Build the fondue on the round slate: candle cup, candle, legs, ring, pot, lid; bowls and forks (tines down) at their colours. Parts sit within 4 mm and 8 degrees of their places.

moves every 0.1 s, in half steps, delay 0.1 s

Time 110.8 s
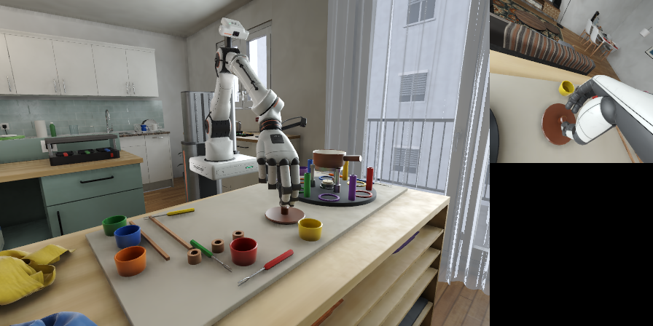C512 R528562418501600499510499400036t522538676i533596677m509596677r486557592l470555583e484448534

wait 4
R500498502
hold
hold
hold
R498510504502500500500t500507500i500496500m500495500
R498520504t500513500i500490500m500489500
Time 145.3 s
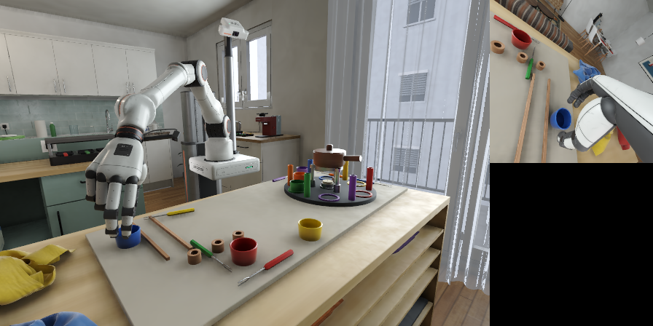C512 R429563386483598495522499402076t521518676i534615678m509615678r486557594l470555584e449464515

R502524504t500511500i500488500m500488500
R502516504t500508500i500495500m500495500
R500510502t500502500i500496500m500496500
R500504502t500498500i500499500m500499500
Rt501502499i499496499m500497499r500500498l500500498
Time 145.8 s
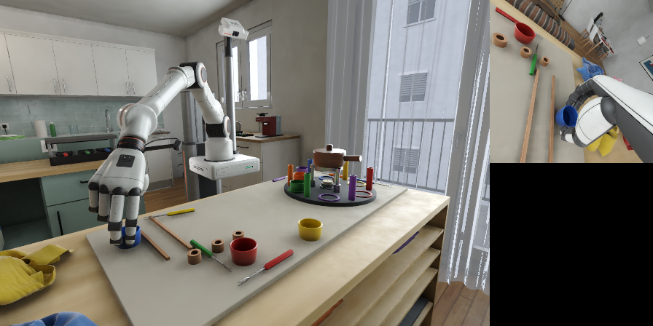C512 R429569387483598495522499402051t521530676i534602678m509602678r486557594l470555584e449465513

Rt501508499i499495499m500495499r500500496l501500496
Rt501512498i499493499m500493498r500500496
Rr500500496l501501496
Ri500493499r500500496l501501496
Rt500511499m500494499r500500496
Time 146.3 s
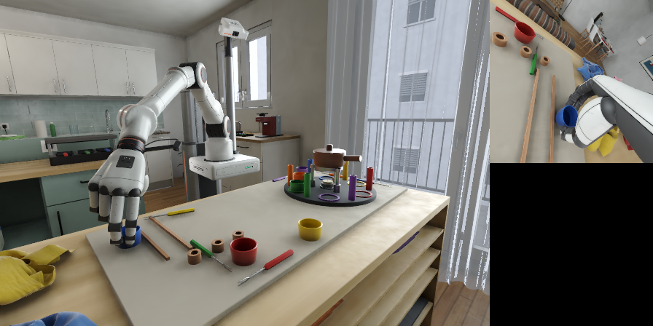C512 R429570387483598495522499402048t522530676i533600678m509600677r486557588l470556579e449466513

Rr500501496l500501497
R502494504r500501496l500501497
R502478504
R502460504t501508499i499496500m500496499r499501497l500501497
R513442513500498500500t501506499i499497500m500497499r499501497
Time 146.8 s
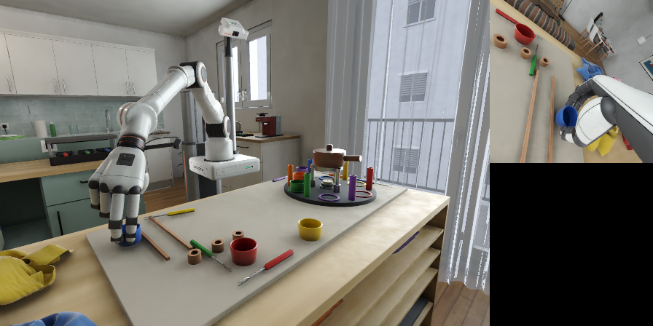C512 R429567387483598495522499402048t521530677i534599678m509599678r486558583l470558575e449465514

R529438526500496500500t500505499m500498499r499502498l500501499
R555440549500488500500t500503499i500498499m500499499r500502500l500500501
R576452568502480500500t500502500m500499500r500501503l501499503
R588466579502474500500t500503500r500500504l501499503
R594476583502472500500t501507499i499497499m500497499r500500502
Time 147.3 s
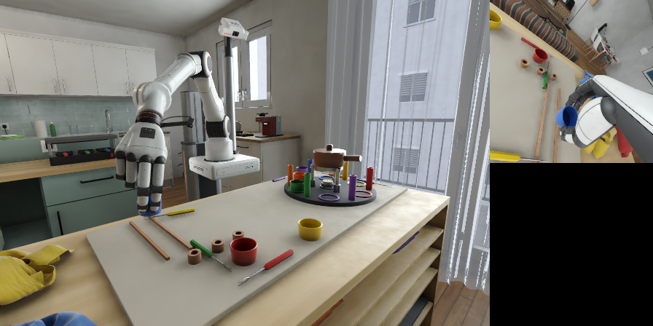C512 R442553398483598493532499405050t521529677i534600678m509600678r486559583l469558575e454453525

R594484583502468498500t501511498i499496499m500496498r500501499l500501499
R594486583502466498500m500496499r500501497l500501498
R592488583502464498500i500494499m500495499r499501497l500501497
R596488583504462498500t501511498i500493499m500494499r499501497
R594490583504460498500
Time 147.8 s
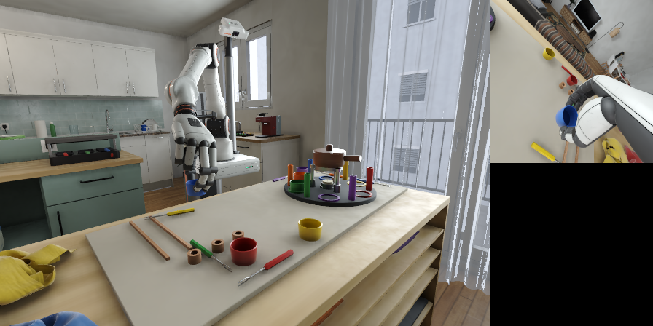C512 R468549420485598487560499420048t521530676i534600678m509599678r486560581l469559574e461441542

R594490583504458498500i499494499
R592490583502456496500t500510499m499496499r500501499l500500499
R594488585502454496500t500509499i499495500
R594488583504454498500t500508499i499496500
R594490581504454498500t501507499m500497499
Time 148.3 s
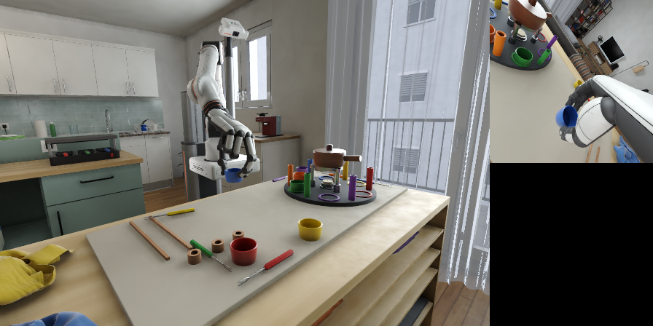C512 R493547441490598483586500450048t521530677i534599678m508599678r486561580l468559572e465436555

R596490583504454498500t501505499i500497499m500498499r500500501l501500501
R592490581504454498500t500504499r500499502l502499502
R592488581504454498500t500503500i500498500m500499500r500498504l502499504
R594488583502452496500t500505500i500498500r500498504l501499504
R592490581502454496500t500508499i499496499m500497499r500499502l500500502
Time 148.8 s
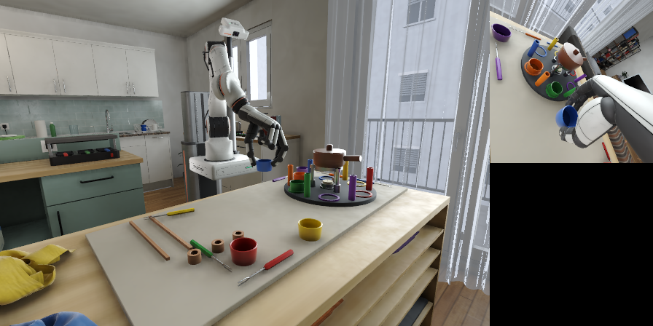C512 R519544463497598481600501490050t521529677i534600678m508600678r486560583l470558575e468434562

R594490581504456498500t500507499i499496499r500500499l500500499
R594488581504456498500t500505499i499497499m500498499l501500499
R594488581502458498500t501503500i500498500r500500501l501500500
R592490579502460498500l501500502
R594488581504462498500t500504500r500499502
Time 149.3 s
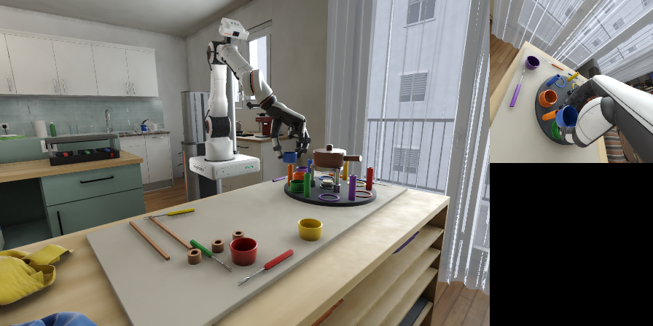C512 R545541485504598481595501531049t521529677i534600678m508599678r486559584l469558576e472433565

R592488579504464498500t500504499
R592488579502466496500t500503499m500499500r500499501l501499501
R596494581502468496500r500500502l501499502
R596500577502470498500r500500503
R593520565502474498500t500505499r500500501
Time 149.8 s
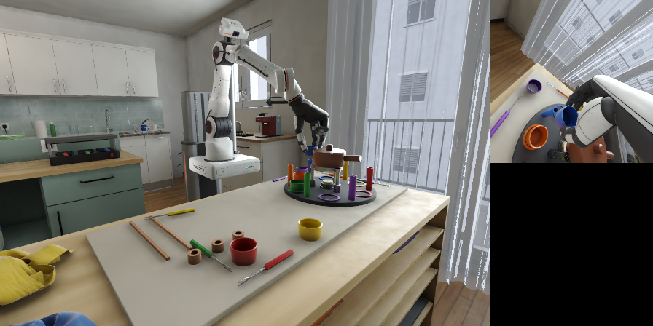C512 R571539506510598485581501559050t521529677i534600679m508600678r486558587l470557579e478434564

R586542547502480496500t500506499i499497499m500498499r500500499l500500499
R561570515502488496500t500507499i499496499m500497499r500501497l500501498
R535584486r499501497l500501497
R514578471t501508499i500495499m500496499r499501497l500501497
R500562470t501509499r500501496l500501497
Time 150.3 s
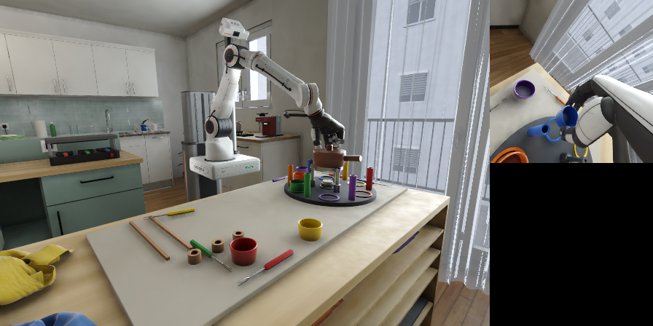C512 R588555511511598487573501569049t521530676i534600678m508599678r486559585l469558577e493440555

R493540476l500501497
R493526482r500501497
R495512490
Rt500507499i499496499
R498498500t500506499m500497499l501500500
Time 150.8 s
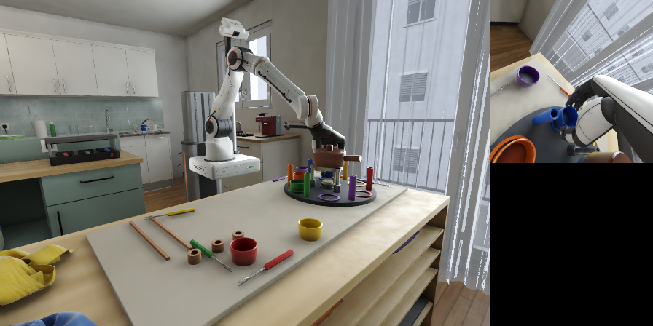C512 R587564507513598487573500569048t521530676i534599678m509599678r486560581l469559573e497444549

Rm500498500r500500501l501500501
hold
Rt501507499
R496498500m500497499
R494498500
hold
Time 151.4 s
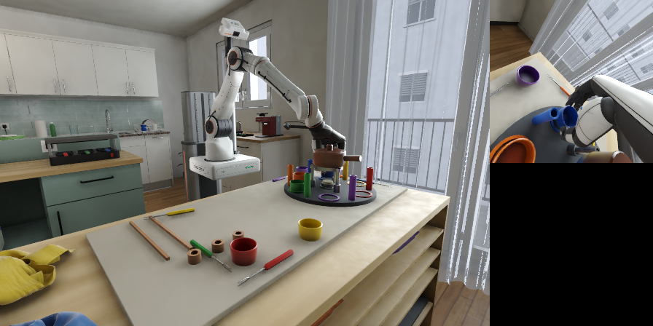C512 R587564506513598487573500569049t521530676i534599678m509599678r486560582l469559574e497444549

hold
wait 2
R498502502
R498508502
R498508500
R498506500
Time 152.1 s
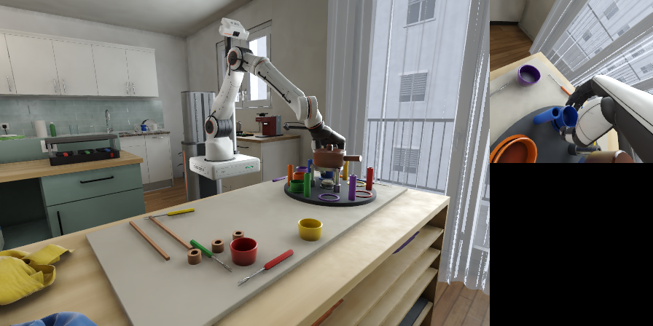C512 R587565506513598487573500569049t521529676i534599678m509599678r486560582l469559574e497445549

R496506500
R496506502
hold
hold
Rt500504500i500498500m500498500
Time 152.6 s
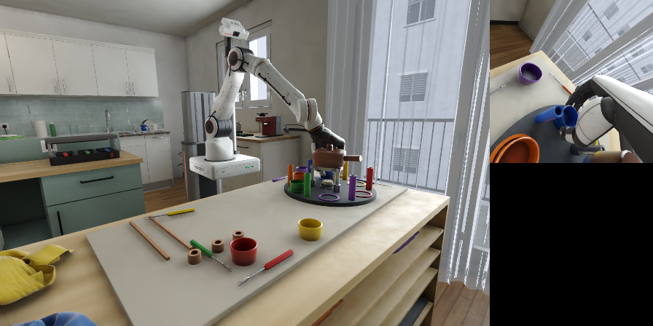C512 R587567506513598487573500569050t521529677i534600678m509599678r486560582l469559574e498445548

Rt500501500i500499500m500499500
R498498500t500499500i500501500m500501500
R498494500t500499500i500502500m500502500
R498480502t500498500i500503500m500503500
R498464504t500497500i500503500m500503500
R501454514t500493500i500509500m500509500r500499503l500498503
R504450530t500488500i500513500m500514500r500500505l500498505
R507444554500500502500t501491500i500511500r500499506l500499505
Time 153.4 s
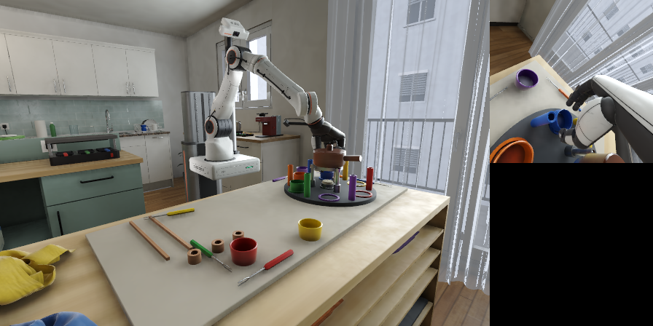C512 R587559508513598487573500569063t521523677i534607678m509607678r486559583l469557576e496443551

R504440572502504504500t501496500r500500505l501500504
R492452580508524508500l500500504
R476472577515546517500r500500503
R459504564523560523500r500500503l500500502
R447526549525568525500r500499502l501500502
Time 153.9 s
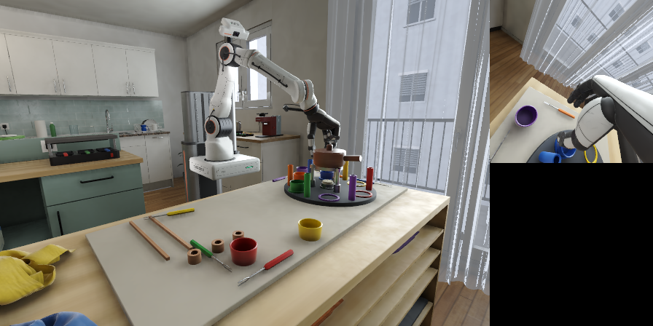C512 R585548528501600492587503550078t522517677i534616678m509616678r486559590l469557582e486436565

R446538539523566523500r500499502l501499501
R450538531519554519500l501499501
R457536524515540515500r500499502l501499501
R465532520509528511500
R475524515504516506500
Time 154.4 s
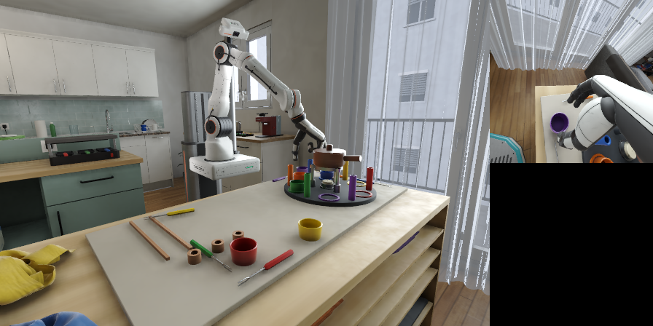C512 R571559538485598515599515503078t522517677i534616678m509616678r486558593l470555584e480434571

R481520511
R488510505
hold
R498498500
hold
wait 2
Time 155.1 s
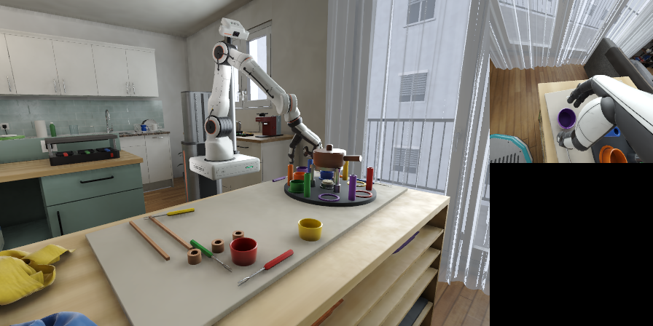C512 R568562540484597517599517499078t522517677i534616678m509616678r486557594l470555585e479433571

R500512498t500506500i500494500m500494500
R500526498t500511500i500489500m500488500
R500530498t500512500i500488500m500488500
R500524500t500511500i500494500m500494500
R500518500t500503500i500494500m500495500
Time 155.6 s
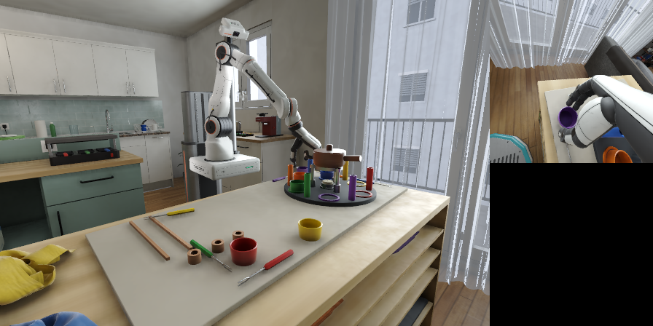C512 R569567540483597517599517499056t522528677i534604678m509604678r486557594l470555585e482434569

R498514500t500502500
R498508500t500501499i500498499m500498499r500500499
Rt500507499i499498499m500498499r500500497l500501497
Rt500512498i499496499m500496498r500500496l501500496
Rr500500496l501501496
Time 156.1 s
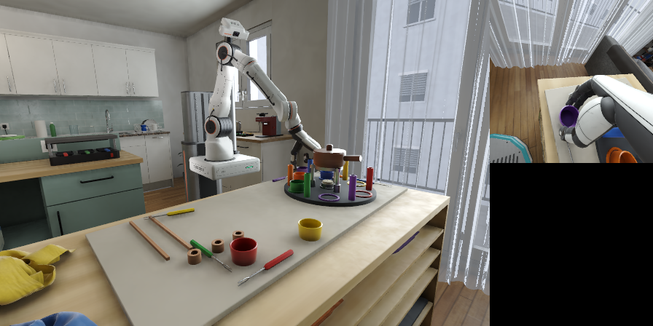C512 R569570540484597517599517499051t522530677i534601678m509602678r486557592l470556583e484435568

Rt500512498i500494499m500494499r500500496l501501496
Rr500500496l501501496
Rm500493499r500500496
Rr499501496l500501497
R498496500r499501496l500501497
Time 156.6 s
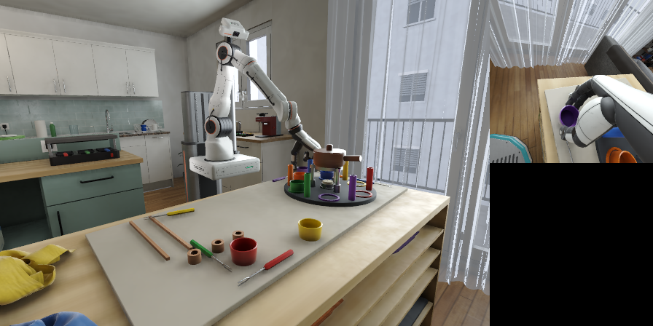C512 R569570540484597517599517499049t522531676i534600678m509601678r486557586l471557577e483435568

R498480500
R498460500t501512498r500501497l500501497
R498438498
R498422492502500500500
R497402480502502500500r499502498l500501499
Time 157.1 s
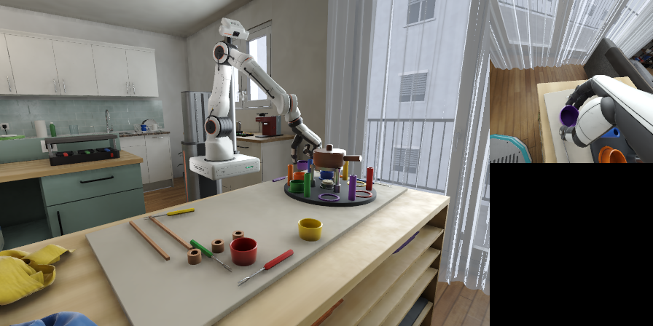C512 R569560539484597517599516499049t522531676i534600678m509602678r486559581l469559573e479433571

R498390464500504500500
R497394442500512502500
R496406422502522502500
R495422402502530502500
R496440390502536502500
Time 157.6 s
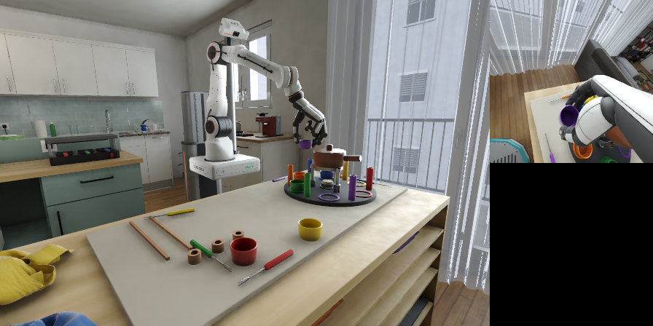C512 R568534525487597519598516486049t522531676i534600678m509602678r485560580l469560572e471432576

R496458380500540502500
R495472376498542502500
R493478373498544502500
R493480373498544500500
R495482374498544500500
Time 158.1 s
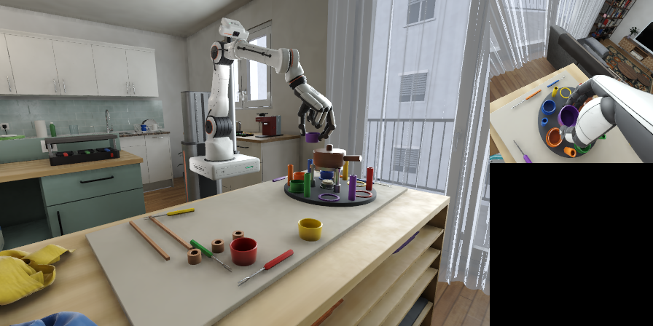C512 R567524493494597524585517451049t522531676i534600678m509602678r485560580l469560572e476433568

R495484376498544500500
R495488374496542500500
R497498376496540502500
R498526384496536502500
R500558396496530500500
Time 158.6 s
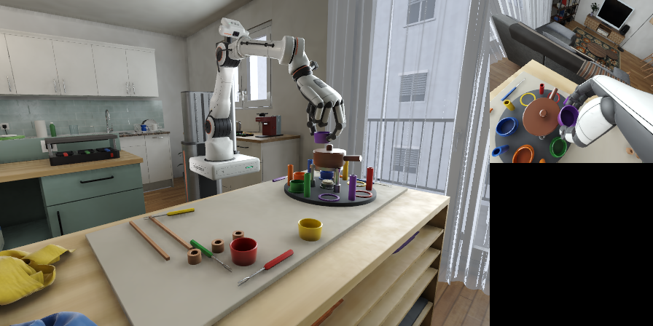C512 R567522459503597525561518422049t522531676i534600678m509602678r485560580l469560572e484438553

R500588424496520500500
R503610450496514500500
R505618478
R504610496
R502592506
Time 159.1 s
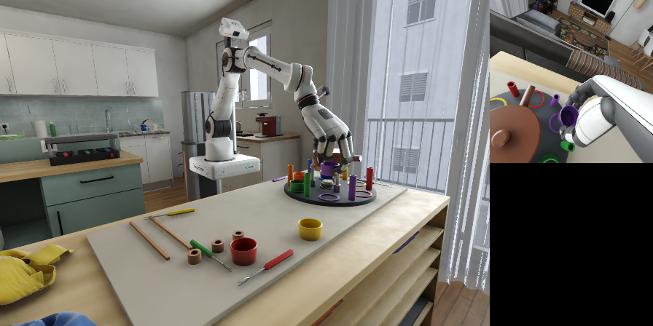C512 R568548444506597524549518415049t522531676i534600678m509602678r485560580l469560572e491447538

R502572508
R502550508
R500532508
R500516506
hold
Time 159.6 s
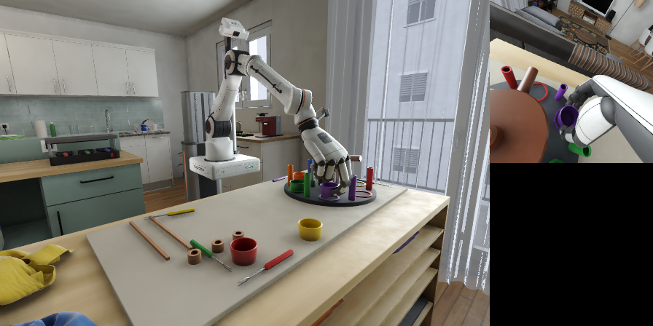C512 R569563446506597523549517415049t522531676i534600678m509602678r485560580l469560572e494451535

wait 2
R498500500
R498502502498500500500
R498506502
R498506502498500500500
R498508502
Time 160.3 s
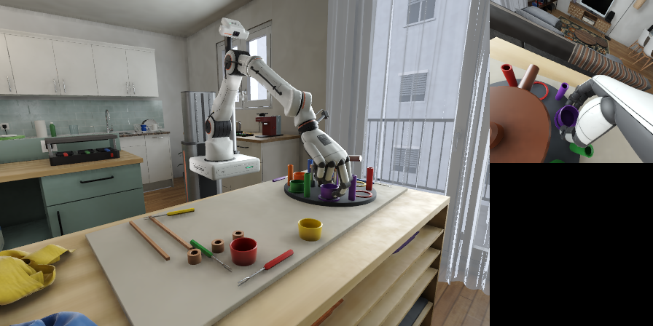C512 R569564446506597522549516414049t522531676i534600678m509602678r485560580l469560572e494451535

R498508502
hold
R498500500
hold
hold
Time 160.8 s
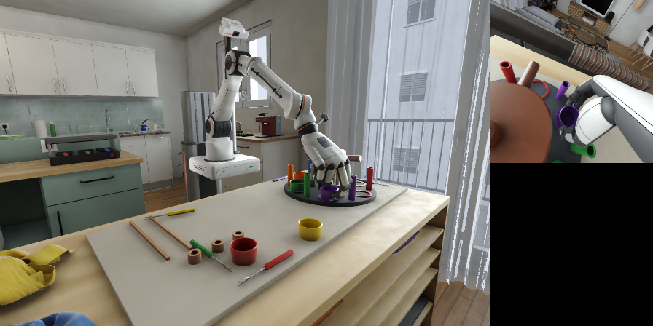C512 R569566446506598521549515414049t522531676i534600678m509601678r485560580l469560572e495451534

Rt501509499i499496500m500495499
R498498502t500503500i500499500m500498500
Rt500499500i500501500m500501500
R498496502t500499500i500501500m500501500
R500482502t500498500i500502500m500502500
R498464498t500498500i500503500m500502500
R495448488t500495500i500506500m500506500r500499502l500499502
R489444475500502498500t500490500i500511500m500511500r501496504l500500504
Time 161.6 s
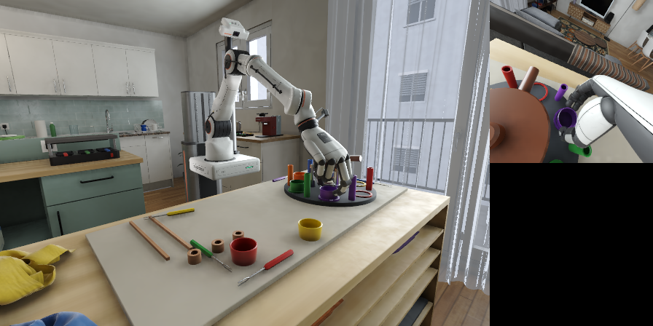C512 R569561445506598521549515414055t522527677i534603678m509604678r485560580l469560572e494450536

R480436457500504496500t499490500i500511500m500511500r500498508l500498505
R467428438498506496500r500499506l501497508
R454432423498508494500i500504500r500500505l501498505
R441444413498508494500r500500503
R429466412498510494500r500500503l501500502
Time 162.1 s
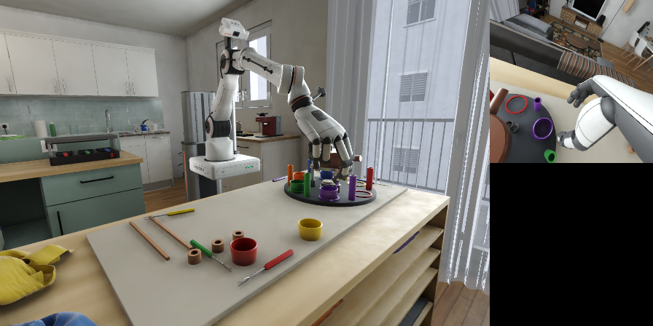C512 R561544430511597519545512412078t521517677i534616678m509616678r486557589l469557581e490450533

R421484410496512492500r500500503
R416502413497512490500r500500503l500500502
R410516415495512490500r500500503l500499502
R410526419494512492500
R412532421494512492500l501499501
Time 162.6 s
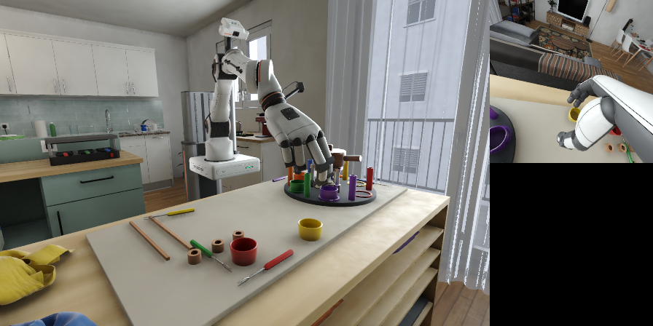C512 R539543406520597516537507407079t521516677i534616678m509616678r486557593l469556584e482456522

R412536423496512492500
R412536423496512492500
R410536421494512492500
R416534425494512492500
R418534428494510494500
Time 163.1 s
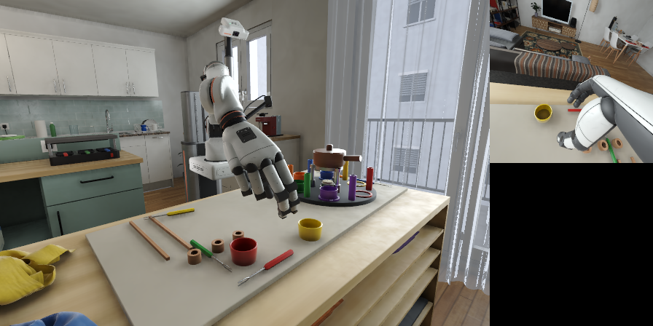C512 R516553384529595511528503404079t521516677i534616678m509616678r486557594l470555585e473469509

R424534432496508496500
R439530447496506496500
R454524458496506498500
R471516472
R483512483498502500500
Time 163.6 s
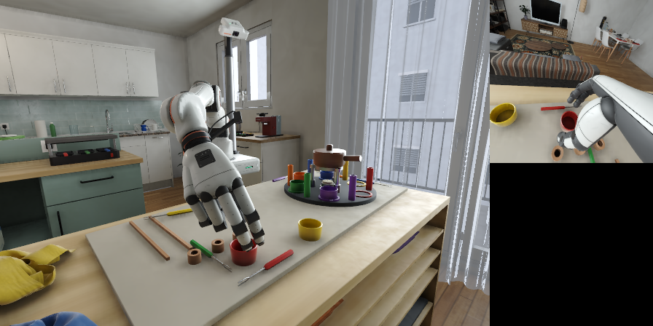C512 R499561368533594507522500403079t521517677i534616678m509616678r486557594l470555585e465489498

R490508493
hold
R502496502
hold
hold
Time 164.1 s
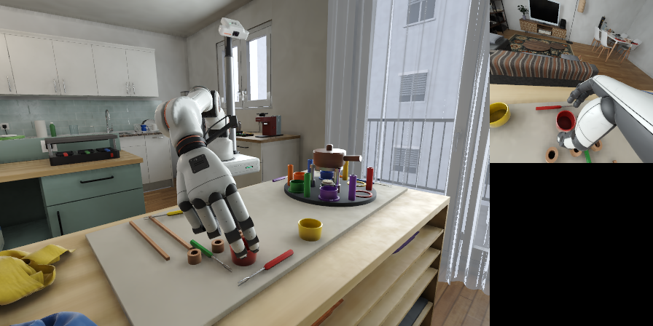C512 R497562366533594507522499402079t521517677i534616678m509616678r486557594l470555585e464495496

hold
hold
R502496504
R504496504
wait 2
R500496504
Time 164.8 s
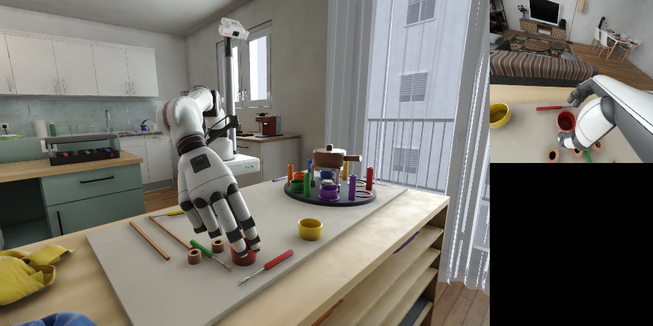C512 R497562366533594507522499402079t521516677i534616678m509616678r486557594l470555585e464494496

hold
R500502504t500505500i499495500m500494500
R500516506t500511500i499489500m500489500
R502524506t500512500i500488500m500487500
R502524506t500511500i500489500m500494500
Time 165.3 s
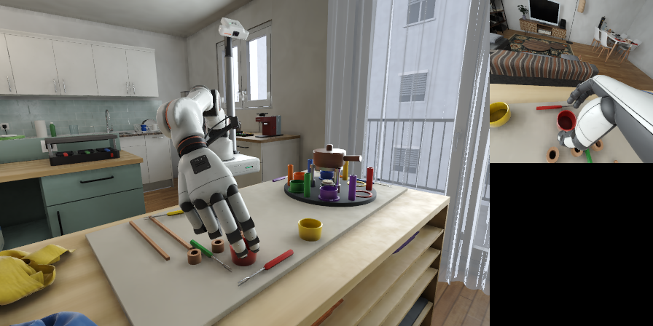C512 R497564367533594507522499402069t521521677i533611678m509611678r486557594l470555585e464494497

R500520504t500503500i500495500m500494500
R500516504t500503500i500497500
R500512504t500501499m500497499r500500499
Rt501507498i499496499m500497498r500501496l500501497
Rt501510498i499494499m500495498r500500496l501501496
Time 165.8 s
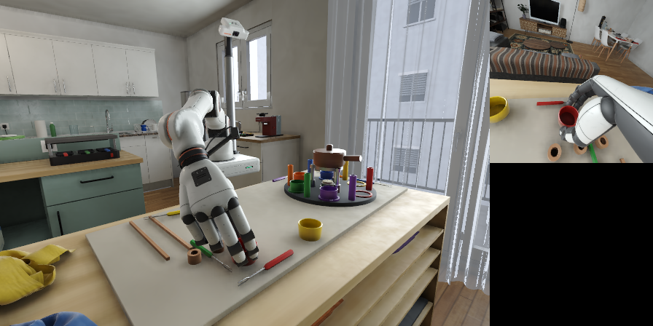C512 R497569367533594507522499402051t521530677i534602678m509601678r486557594l470555585e464495496

Rr500500496
Rt500511499i500493499m500494499r500500496l501501496
Rr500500496
Ri499493499r500501496l500501497
Rr500501496l500501497
